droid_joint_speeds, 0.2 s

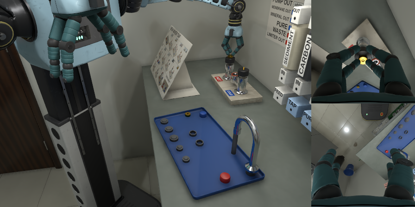R joints -22 134 47 119 -47 84 143, 366 -187 445, 0 0 -100, 0 100 0, 112, tips 19 -66 131, 19 66 131, -19 66 131, -19 -66 131. L joints 61 93 -87 56 -73 70 -37, 285 718 170, 0 0 -100, 100 5 0, 11, tips 19 14 131, 19 -14 131, -19 -14 131, -19 13 131. Torso joints 827. Base. Camera 717 -435 586, -56 66 -51, 79 61 -7

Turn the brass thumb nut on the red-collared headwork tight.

[0.00, 0.00, 0.00, 0.00, 0.00, 0.00, 0.00, 0.00, 0.000, 0.000, 0.000, 0.000, 0.000, 0.000, 0.000, 0.000, 0.000, 0.000, 0.000, 0.000, -0.05, -0.10, 0.11, -0.06, -0.07, 0.04, -1.91, 0.90, 0.000, 0.000, 0.000, 0.000, 0.000, 0.000, 0.000, 0.000, 0.000, 0.000, 0.000, 0.000, 0.000, 0.000, 0.000, 0.00]
